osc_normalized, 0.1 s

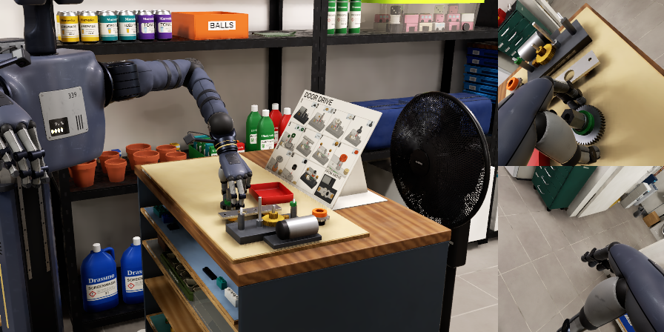R 454 -353 306, 0 0 -100, 100 0 0, 96, tips 15 -12 123, 21 106 124, 4 106 125, -13 107 122, -28 104 102. L 370 332 27, 0 1 -100, -86 50 0, 63, tips 14 -7 125, 24 -85 125, 6 -85 125, -10 -41 58, -22 -41 53. Base. Camera 1283 -883 590, -55 78 -29, 82 58 0

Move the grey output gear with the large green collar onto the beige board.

[0.000, 0.000, 0.000, 0.000, 0.000, 0.000, -1.00, 0.000, 0.000, 0.000, 0.000, 0.000, 0.000, 0.000, 0.000, 0.000, 0.000, 0.000, 0.000, 0.000, 0.000, 0.000, 0.000, 0.000, 0.000, 0.000, 0.000, 0.000, -0.41, 0.000, 0.000, 0.000, 0.000, 0.000, 0.000, 0.000, -0.010, 0.000, 0.000, 0.000, 0.000, 0.007, 0.012, 0.010, 0.000, 0.000, 0.000]
